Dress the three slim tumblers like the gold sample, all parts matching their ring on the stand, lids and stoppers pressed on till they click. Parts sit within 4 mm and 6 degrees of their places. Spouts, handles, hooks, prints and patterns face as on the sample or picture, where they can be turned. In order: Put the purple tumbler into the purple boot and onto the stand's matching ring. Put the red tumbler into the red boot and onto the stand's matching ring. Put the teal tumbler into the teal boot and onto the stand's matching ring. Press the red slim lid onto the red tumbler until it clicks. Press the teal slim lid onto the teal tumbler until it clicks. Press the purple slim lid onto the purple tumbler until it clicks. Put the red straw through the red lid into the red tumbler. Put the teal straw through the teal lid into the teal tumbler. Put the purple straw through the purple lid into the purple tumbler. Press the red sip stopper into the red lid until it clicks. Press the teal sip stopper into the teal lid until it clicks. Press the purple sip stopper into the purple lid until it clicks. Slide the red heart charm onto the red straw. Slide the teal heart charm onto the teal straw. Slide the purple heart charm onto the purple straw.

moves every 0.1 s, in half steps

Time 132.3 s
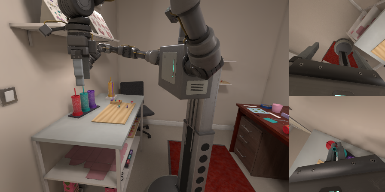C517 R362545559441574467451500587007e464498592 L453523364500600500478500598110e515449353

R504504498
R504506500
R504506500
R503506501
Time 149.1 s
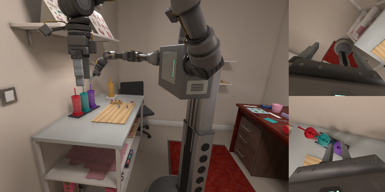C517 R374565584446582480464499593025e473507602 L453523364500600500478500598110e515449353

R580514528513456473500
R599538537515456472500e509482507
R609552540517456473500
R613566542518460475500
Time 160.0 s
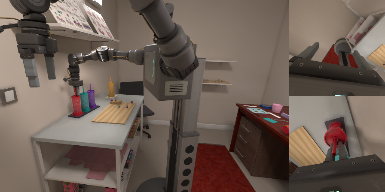C517 R360588544500600500406500533013e419503553 L426523358500600500478500598110e488449347

hold
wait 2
R503508501
R503512501
R503516501
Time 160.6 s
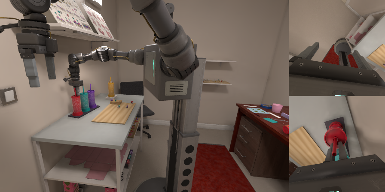C517 R360588544499600500406499533013e419503553 L426523358500600500478500598110e488449347

R503518501
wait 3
R502512499
R502506499
R502504499
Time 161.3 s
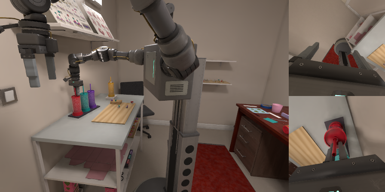C517 R360588544499600500406499533013e419503553 L426523358500600500478500598110e488449347

R502502499499500498514
hold
hold
hold
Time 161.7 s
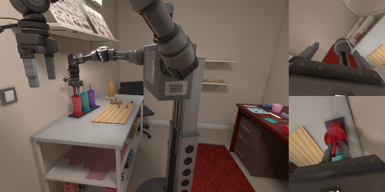C517 R360588543500600500406500533027e419503552 L426523358500600500478500598110e488449347

hold
hold
R505472502
R510448504
R522438512e516454534
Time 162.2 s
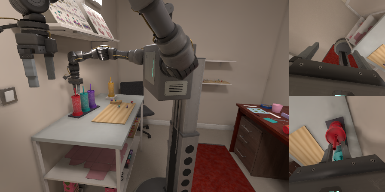C517 R360582544500600500406500533027e420500554 L425523358500600500478500598110e488449347

R541452522e528452558
R562478535e538468582
R577506546e546492596
R591526558e557508608
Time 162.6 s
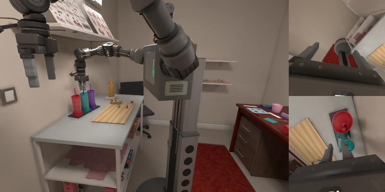C517 R373579551500600500406500533027e427494569 L426523358500600500478500598110e488449347

R600534565e567518611
R605542572e574522606
R602550575
R597554579
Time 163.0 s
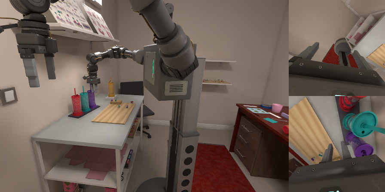C517 R392588565500600500406500533027e441498590 L426523358500600500478500598110e488449347

R591554586
R587556592
R583556596
R577556598
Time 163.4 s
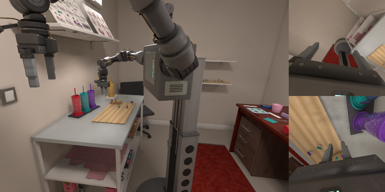C517 R408599583500600500406500533027e457505605 L426523358500600500478500598110e488449347

R574554602
R569552599
R565550595
R553542582
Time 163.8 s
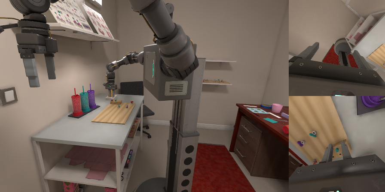C517 R421609602500600500406501533027e472511613 L426523358500600500478500598110e488449347

R543532567
R530522546
R518514529
R511508515
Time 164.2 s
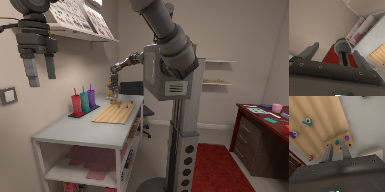C517 R426613611500600500406500533027e479513616 L426523358500600500478500598110e488449347

hold
hold
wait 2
R503516501
R503532503
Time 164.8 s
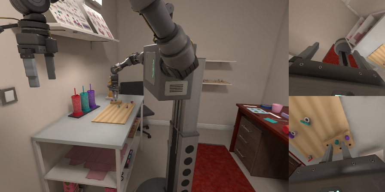C517 R426615611500600500406500533027e479513616 L426523358500600500478500598110e488449347

R506538504
R506530504
R503516503
R503506501
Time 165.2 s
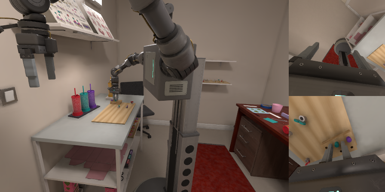C517 R427621612500600500406500533027e476514615 L426523358500600500478500598110e488449347

hold
R504500498501500502474
R502500499
R502500499500500500500
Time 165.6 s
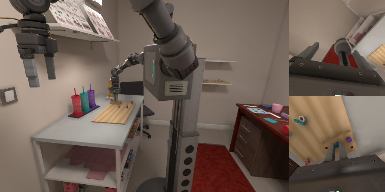C517 R427621612500600500406500533013e477514615 L426523358500600500478500598110e488449347

hold
hold
hold
R500474500
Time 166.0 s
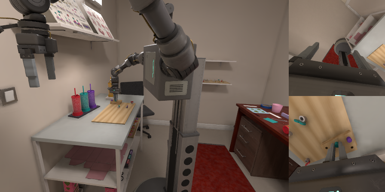C517 R427621612500600500406500533013e476514615 L426523358500600500478500598110e488449347

R498448494
R491422482
R483416468
R467422451
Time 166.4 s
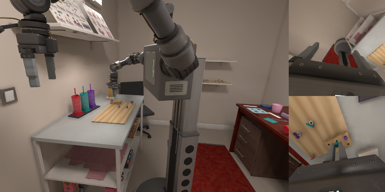C517 R424606608500600500406500533013e480512616 L426523358500600500478500598110e488449347

R456438436
R443450420
R434456413
R427456411
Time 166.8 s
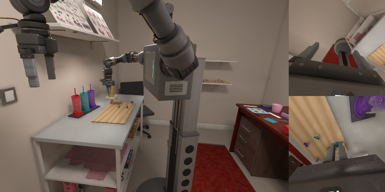C517 R412596592500600500406500533013e469509612 L426523358500600500478500598110e488449347

R421458413
R414458421e405460437
R406458428e403452427
R398454440e406450418
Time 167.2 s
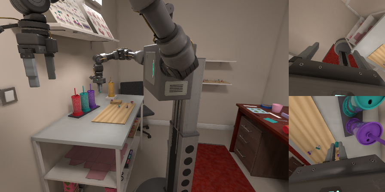C517 R395588577500600500406500533013e451502600 L426523358500600500478500598110e488449347

R394454446e409462410
R395462454e412474402
R404472461
R423486471
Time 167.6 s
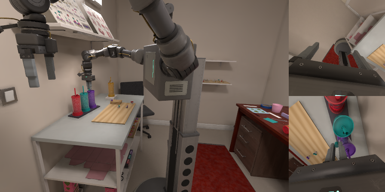C517 R375581568501600500406501533013e435496582 L426523358500600500478500598110e488449347

R442494479
R463502489
R481508495
R495508498
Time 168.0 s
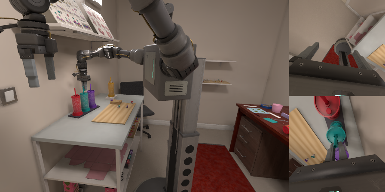C517 R368581566500600500406500533013e428497571 L426523358500600500478500598110e488449347

R500504500
hold
hold
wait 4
R504502500
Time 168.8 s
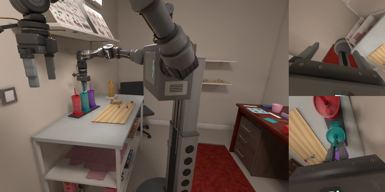C517 R367582566500600500406500533013e427498571 L426523358500600500478500598110e488449347

R504506500
R503512501
R503514501
R502514499
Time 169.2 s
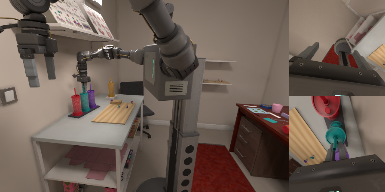C517 R368584566500600500406500533013e427499571 L426523358500600500478500598110e488449347

R502510499
R503510501
R504508500
R504508500
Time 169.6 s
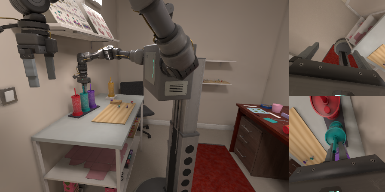C517 R368586566500600500406500533013e427500571 L426523358500600500478500598110e488449347

R502508499
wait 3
R503500501
hold
R503502501
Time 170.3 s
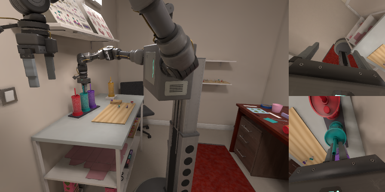C517 R368587566500600500406500533013e427501571 L426523358500600500478500598110e488449347

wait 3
R502504499
hold
hold
R503508501
R503512501
R503516501
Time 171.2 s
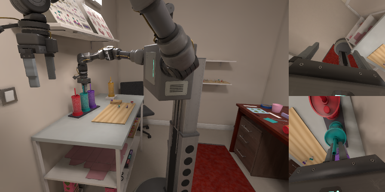C517 R368587566500600500406500533013e427501571 L426523358500600500478500598110e488449347

R503518501
hold
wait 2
R503512501
R503506501
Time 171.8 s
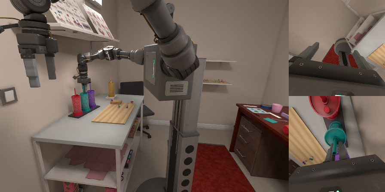C517 R368587566500600500406499533013e427501571 L426523358500600500478500598110e488449347

R503504501
R502502499500500500514
hold
hold
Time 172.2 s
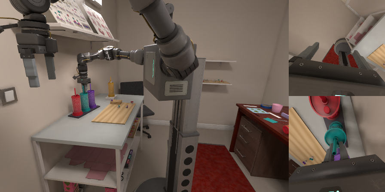C517 R368587566500600500406500533024e427501571 L426523358500600500478500598110e488449347

hold
hold
hold
hold
R504488500
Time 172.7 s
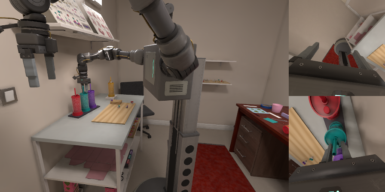C517 R368587566500600500406500533027e427501571 L426523358500600500478500598110e488449347

R503478501500500500474
R503480501
hold
hold
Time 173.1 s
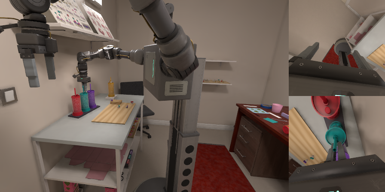C517 R368584566500600500406500533001e427500572 L426523358500600500478500598110e488449347

hold
hold
hold
R502502499
R502506499
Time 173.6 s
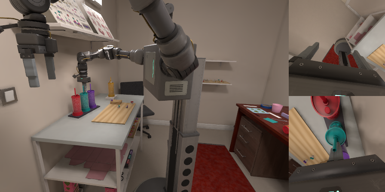C517 R368585566500600500406500533000e427500572 L426523358500600500478500598110e488449347

R502508499
R503508501
hold
R503504501
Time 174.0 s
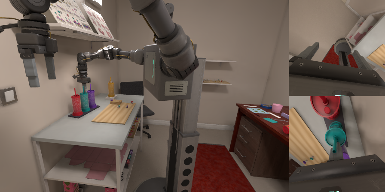C517 R368586566500600500406500533000e427500571 L426523358500600500478500598110e488449347

hold
hold
R503512501
R503518501
R503524501
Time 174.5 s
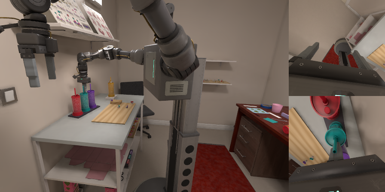C517 R368586566499600500406499533000e427501571 L426523358500600500478500598110e488449347

R503528501
hold
R503528501
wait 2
R501518502
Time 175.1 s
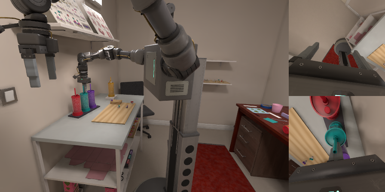C517 R368586566499600501406499534000e427501572 L427523358500600500478500598110e488449347

R501510502
R501500502
R503494501
hold
